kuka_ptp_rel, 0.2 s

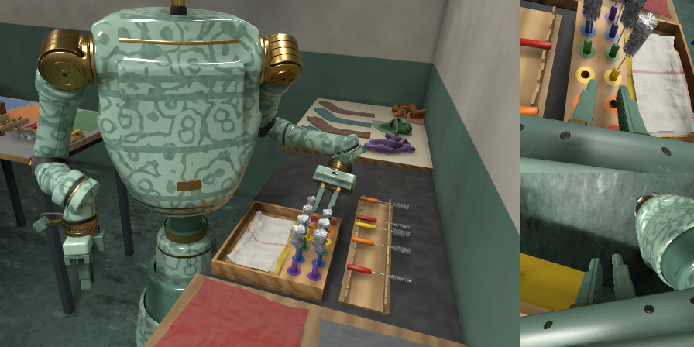R joints -19 20 -13 134 147 123 75, 247 -238 46, 13 -1 -99, -99 9 -13, 15. L joints -41 0 53 123 120 -107 -49, 154 357 103, 55 -55 -63, -67 -74 5, 26. Torso joints 405. Base. Camera 987 -77 646, -86 26 -43, 27 96 5

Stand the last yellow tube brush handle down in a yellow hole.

R: PTP_REL {A1 -0.02, A2 0.02, A3 0.05, A4 0.04, A5 0.05, A6 0.01, A7 -0.02}
L: PTP_REL {A1 -0.95, A2 2.55, A3 0.44, A4 0.58, A5 -1.11, A6 1.25, A7 6.20}
